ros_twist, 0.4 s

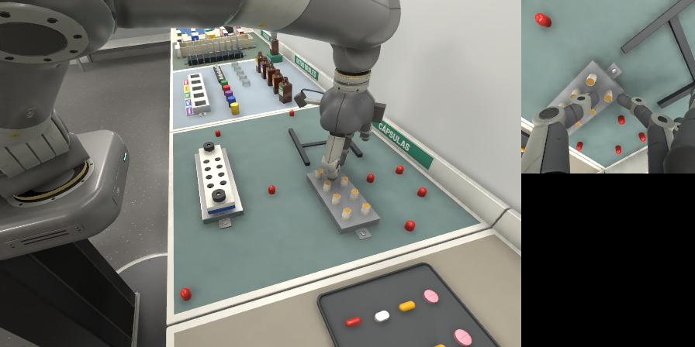R 626 -93 48, 0 0 -100, 74 68 0, 28, tips 0 -27 175, 30 124 157, 0 25 178, -30 122 160. Base. Camera 361 -472 407, 18 74 -65, 96 -28 -6

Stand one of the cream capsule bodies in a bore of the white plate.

twist: {linear: {x: 0.000, y: 0.001, z: -0.002}, angular: {x: 0.00, y: 0.00, z: 0.00}}
gripper: {position: 0.012}
thumb: {thumb_x: 0.000, thumb_y: 0.001, thumb_z: 0.001}
index: {index_x: 0.000, index_y: 0.002, index_z: -0.003}
middle: {middle_x: 0.000, middle_y: 0.003, middle_z: 0.003}
ring: {ring_x: 0.000, ring_y: -0.001, ring_z: 0.002}
cmd_vel: {linear: {x: 0.000, y: 0.000}, angular: {z: 0.000}}
